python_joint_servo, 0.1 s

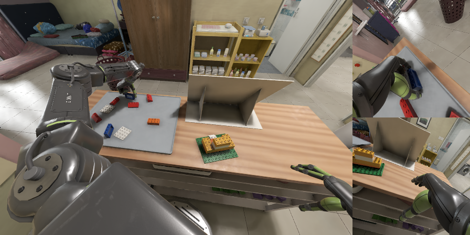R joints -13 57 12 132 -110 53 -166, 392 -240 72, 15 39 -91, 91 31 28, 96, tips 15 -12 123, 21 106 124, 4 106 125, -13 107 122, -28 104 102. L joints 100 65 -120 61 67 -81 106, 456 662 42, 0 1 -100, 25 -97 -1, 52, tips 15 -1 124, 15 -92 125, 6 -44 74, -10 -40 66, -21 -39 60. Torso joints 340. Base. Head 33 47. Camera 88 45 509, 57 37 -73, 55 -84 0
right.servo_j([-0.226, 1.000, 0.214, 2.307, -1.919, 0.919, -2.898])
right.gripper.move(0.096)
right.move_thumb(0.015, -0.012, 0.123)
right.move_index(0.021, 0.106, 0.124)
right.move_middle(0.004, 0.106, 0.125)
right.move_ring(-0.013, 0.107, 0.122)
right.move_little(-0.028, 0.104, 0.102)
left.servo_j([1.747, 1.137, -2.099, 1.066, 1.167, -1.419, 1.844])
left.gripper.move(0.052)
left.move_thumb(0.015, -0.001, 0.124)
left.move_index(0.015, -0.092, 0.125)
left.move_middle(0.006, -0.044, 0.074)
left.move_ring(-0.010, -0.040, 0.066)
left.move_little(-0.021, -0.039, 0.060)
torso.move(0.340)
base.move(0.000, 0.000, 0.000)
head.move(0.582, 0.819)

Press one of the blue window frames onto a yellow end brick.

left.servo_j([1.741, 1.135, -2.098, 1.062, 1.168, -1.413, 1.846])
left.move_index(0.016, -0.091, 0.126)
